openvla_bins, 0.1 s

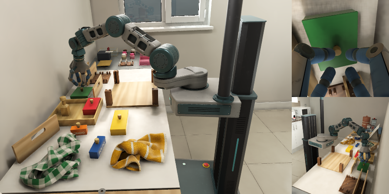R -398 -89 1347, -12 78 62, -57 -56 60, 33, tips 0 -26 157, 26 0 157, 0 26 158, -26 0 157. Base. Camera 575, -4 -90 -43

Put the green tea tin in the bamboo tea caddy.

128 135 131 128 128 128 53 128 128 128 128 128 128 128 128 128 128 128 128 128 128 128
